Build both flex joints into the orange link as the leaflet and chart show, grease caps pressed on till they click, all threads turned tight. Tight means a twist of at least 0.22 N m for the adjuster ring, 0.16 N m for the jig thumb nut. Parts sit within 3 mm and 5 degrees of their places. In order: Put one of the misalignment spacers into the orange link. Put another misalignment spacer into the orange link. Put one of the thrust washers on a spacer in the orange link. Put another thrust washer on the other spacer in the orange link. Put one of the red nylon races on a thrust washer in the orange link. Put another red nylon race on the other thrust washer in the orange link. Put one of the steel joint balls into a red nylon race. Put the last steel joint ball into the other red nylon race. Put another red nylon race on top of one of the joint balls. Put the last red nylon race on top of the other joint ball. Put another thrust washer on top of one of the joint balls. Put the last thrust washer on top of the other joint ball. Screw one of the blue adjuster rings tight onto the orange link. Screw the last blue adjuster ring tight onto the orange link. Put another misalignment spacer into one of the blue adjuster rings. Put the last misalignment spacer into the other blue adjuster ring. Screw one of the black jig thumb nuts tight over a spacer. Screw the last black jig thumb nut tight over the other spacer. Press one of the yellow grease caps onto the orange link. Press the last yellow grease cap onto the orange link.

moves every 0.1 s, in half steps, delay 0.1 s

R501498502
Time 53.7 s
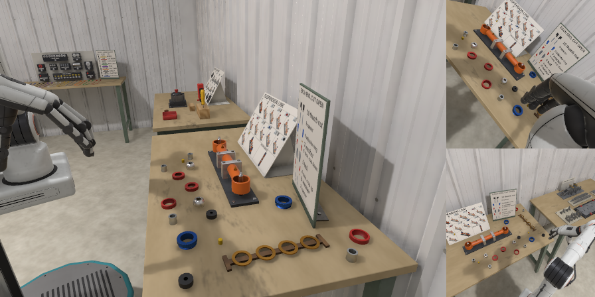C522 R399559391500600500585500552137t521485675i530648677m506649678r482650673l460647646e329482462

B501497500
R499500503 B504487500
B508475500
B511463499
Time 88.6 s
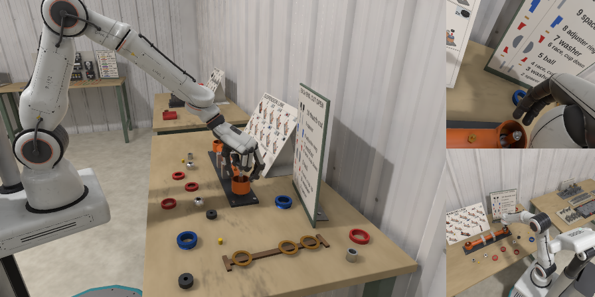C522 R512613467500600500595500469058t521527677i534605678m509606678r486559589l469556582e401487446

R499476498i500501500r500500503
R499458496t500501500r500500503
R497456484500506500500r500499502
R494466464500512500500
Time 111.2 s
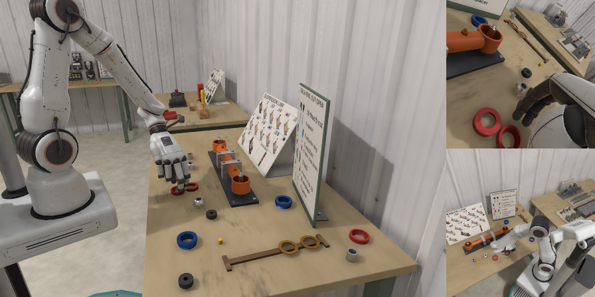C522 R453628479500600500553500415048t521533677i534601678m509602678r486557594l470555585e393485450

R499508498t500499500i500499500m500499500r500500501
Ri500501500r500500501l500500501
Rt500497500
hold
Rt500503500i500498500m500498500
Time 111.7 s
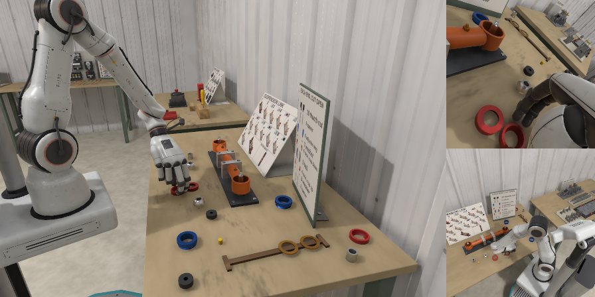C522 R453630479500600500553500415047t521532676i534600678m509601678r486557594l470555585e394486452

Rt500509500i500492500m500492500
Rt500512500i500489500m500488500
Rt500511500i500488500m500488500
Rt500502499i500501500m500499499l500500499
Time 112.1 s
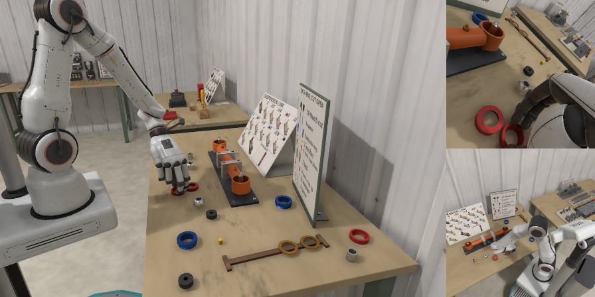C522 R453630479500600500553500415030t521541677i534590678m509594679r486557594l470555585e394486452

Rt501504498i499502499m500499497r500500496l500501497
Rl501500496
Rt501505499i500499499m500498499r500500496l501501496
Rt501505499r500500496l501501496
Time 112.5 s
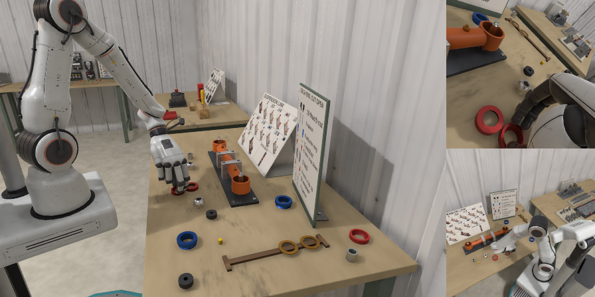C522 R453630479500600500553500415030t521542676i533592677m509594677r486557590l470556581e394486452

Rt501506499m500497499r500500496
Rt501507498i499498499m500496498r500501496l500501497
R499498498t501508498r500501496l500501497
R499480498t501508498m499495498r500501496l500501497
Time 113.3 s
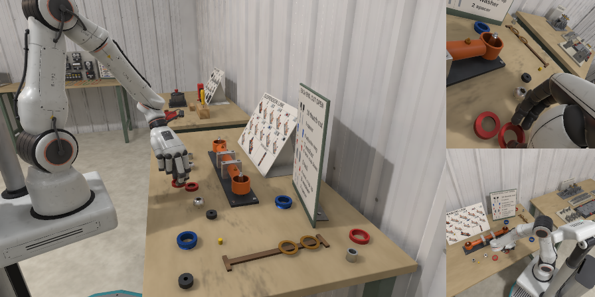C522 R454621482500600500556500417028t522544675i533591677m508595677r486559581l469559573e390484447

R545466586500468500500r500502499
R552474601500462500500
R554474608500460500500
R555472610502458499500
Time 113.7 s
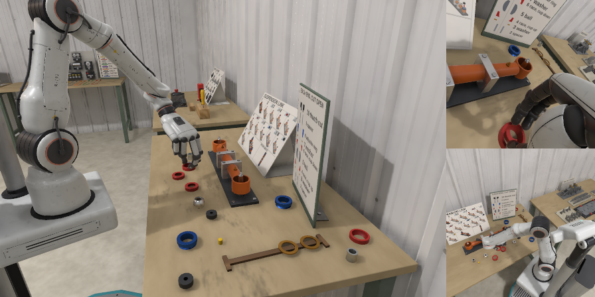C522 R465613504500600499577500436028t522544675i533591677m508595677r486561580l469559572e393486453

R555472610502458499500r499501499
R555470610504458499500
R555470610504458499500
R554470608504458499500
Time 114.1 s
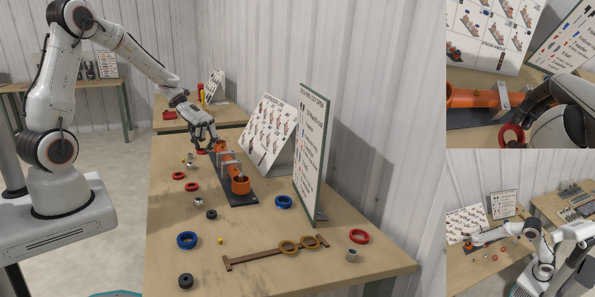C522 R477607529499600498593500463028t522544675i533591677m508595677r485561579l469559572e398490462

R554470608504458499500
R554472608504458499500
R552476603506460498500
R539486577506470498500
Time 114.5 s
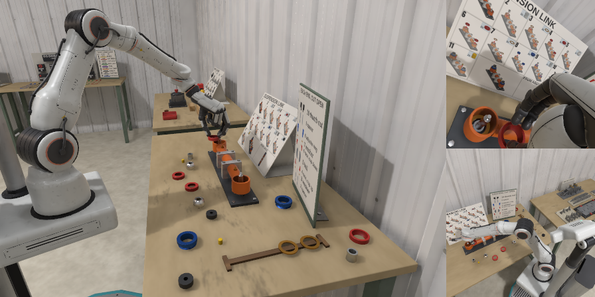C522 R488602550499600498600501490028t522544675i533591677m508595677r485561579l469559572e403495468

R526494550506480498500
R512498521506490498500
hold
hold
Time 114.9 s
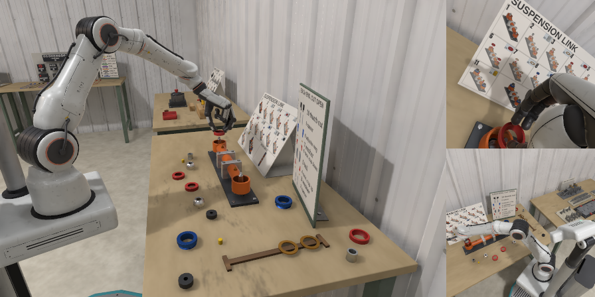C522 R493601560499600499600501503028t522544675i533591677m508595677r485561579l469559572e407499473

hold
hold
hold
R501496496
hold
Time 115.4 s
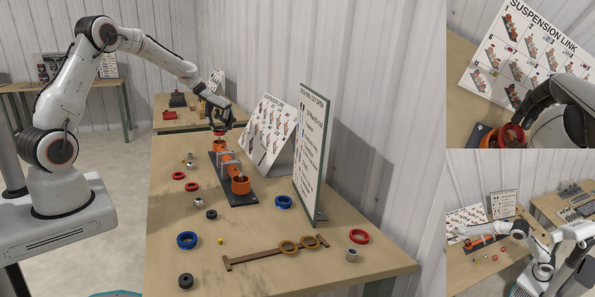C522 R493601560500600500600500503028t522544675i533591677m508595677r485561579l469559572e407499473

hold
hold
R496508499
R494516502
R496526501
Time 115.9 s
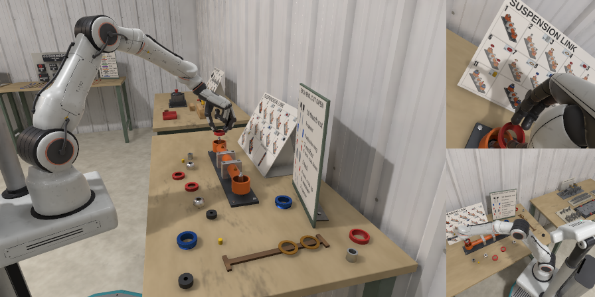C522 R493601560500600500600500503028t522544675i533591677m508595677r485561579l469559572e407499473

R497530499
R499528496
R499520496
R499516496
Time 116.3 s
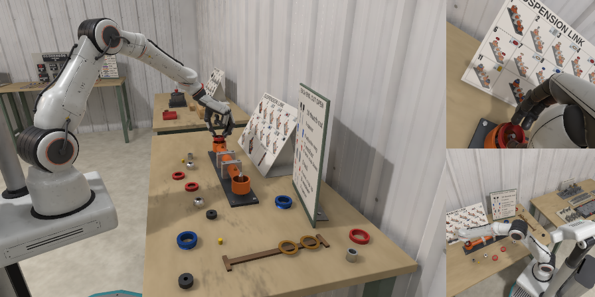C522 R492608560500600500600500503028t522544675i533591677m508595677r485561579l469559572e408501475

R499514498
R499514498
R499516496
hold
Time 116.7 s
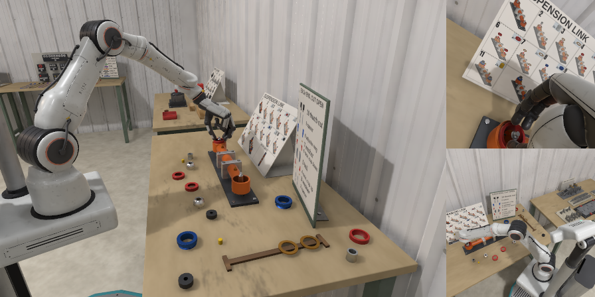C522 R492612560500600500600500503028t522544675i533591677m508595677r485561579l469559572e409502476

hold
R499498498
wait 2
Rt500503499i500501500m500498499r500499502l501499502
R499498498500498500500t500494501i500507501m501503500r500499505l501499505
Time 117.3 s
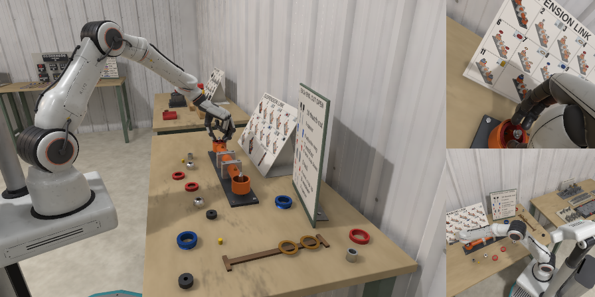C522 R492613560500600500600500503028t522544675i533591677m508595677r485561580l469559572e409502476

Rt500488501i501510501m501507501r500497512l502496508
R501498496500500500500t500487501i501510501r500498507l501497509
Ri501508501
R499494496i500503500m500502500r500500503
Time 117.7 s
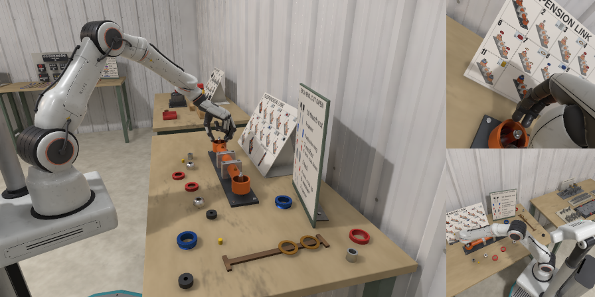C522 R492613560500600500600500504047t522532676i534601678m509601678r486558590l470555582e409502476

R499474498i499500500l500500502
R499450498r500500503
R499436498i500499500r500499502
R499440498
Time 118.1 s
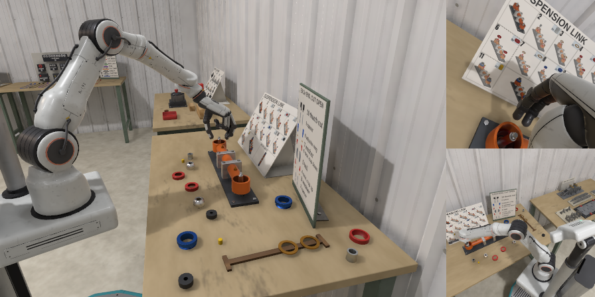C522 R492606560500600500600500504051t522531676i533602678m509602678r486558593l469555585e407499474

R499464498
hold
hold
hold
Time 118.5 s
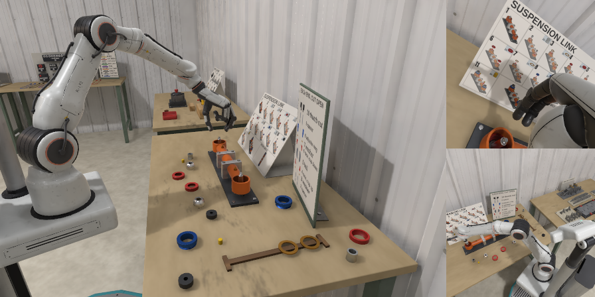C522 R492600560500600500600500504051t522530676i534602678m509602678r486557594l469555585e406499473

B500499499
B502491489
B506478472
B509467459
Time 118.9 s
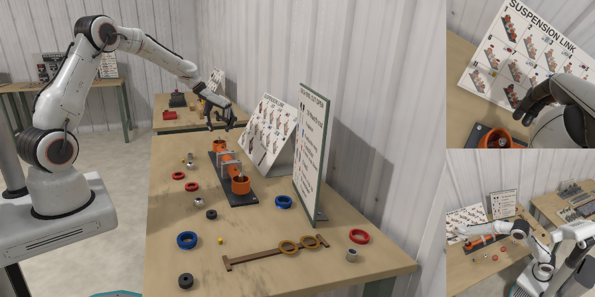C522 R497600555501600499600499501051t522530676i534602678m509602678r486557594l469555585e411499468

B510464455
B508470464
B504485481
hold
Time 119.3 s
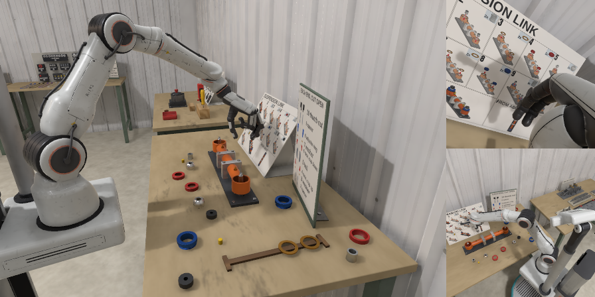C522 R522600529500600500600501490051t522530676i534602678m509602678r486557594l469555585e424498455

hold
R498498501
hold
hold
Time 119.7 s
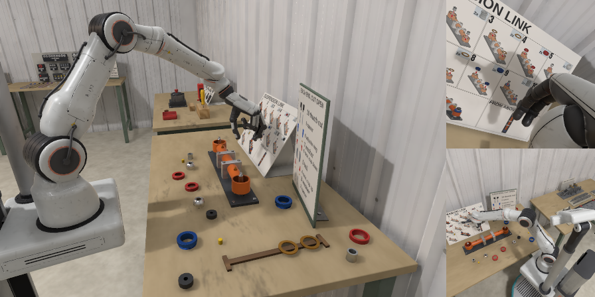C522 R522600528500600500599500489051t522530676i534602678m509602678r486557594l469555585e425498454

hold
hold
R494500477500498500500t500495500i500505500m500505500
R487502451500494500500
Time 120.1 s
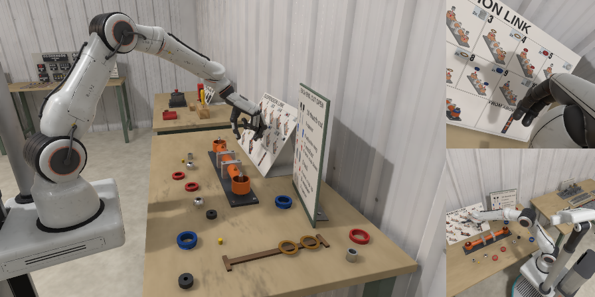C522 R522600528500600500599500490051t522530676i534602678m509603678r486557594l469555585e425498454

R481504420502490499500
R477506396502488499500
R480508380501486502500
R482510375499486503500
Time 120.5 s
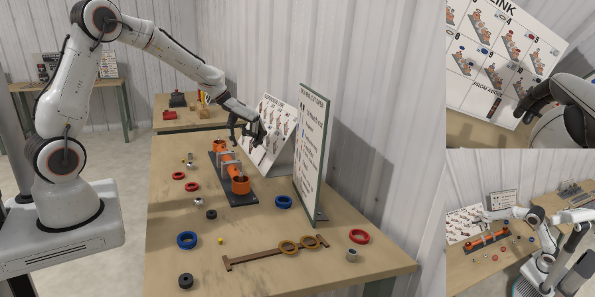C522 R518602509501600500600499498060t522526676i534607678m509607678r486557594l469555585e419491443

R485510372498486501500
R489510375500486500500
R494510373501486502500
R499510375499488503500
